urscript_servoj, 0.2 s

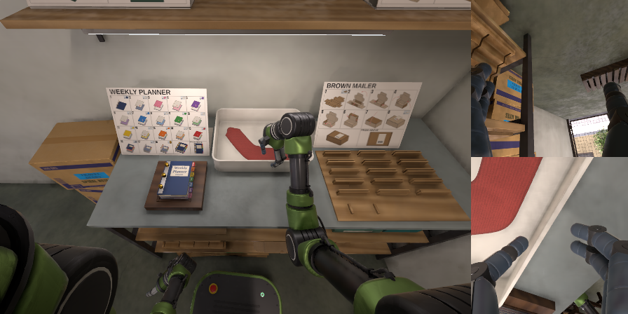R joints -12 22 112 18 -98 160, 574 -82 922, -1 0 -100, -76 -65 1, 50, tips 0 -34 146, 12 33 146, -12 32 147. L joints 2 -22 69 -42 -88 -1, 159 365 460, 9 49 -87, -89 44 16, 126, tips 0 75 145, 12 -74 147, -12 -74 147. Torso joints 524. Base. Head 6 53. Camera 106 8 1522, 60 6 -80, 10 -100 0
servoj([-0.2102, 0.3915, 1.9546, 0.3102, -1.7073, 2.7950]) # right
rq_move(155) # right
set_thumb([0.000, -0.034, 0.146]) # right
set_index([0.012, 0.033, 0.146]) # right
set_middle([-0.012, 0.032, 0.147]) # right
servoj([0.0285, -0.3781, 1.1989, -0.7362, -1.5394, -0.0223]) # left
rq_move(0) # left
set_thumb([0.000, 0.075, 0.145]) # left
set_index([0.012, -0.074, 0.147]) # left
set_middle([-0.012, -0.074, 0.147]) # left
set_torso([0.524])
set_base([0.000, 0.000, 0.0000])
set_head([0.0985, 0.9193])

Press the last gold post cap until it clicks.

servoj([-0.2109, 0.3688, 1.9457, 0.3089, -1.6769, 2.7855]) # right
set_index([0.012, 0.032, 0.146]) # right
set_base([0.000, 0.000, 0.0002])
set_head([0.0970, 0.9188])
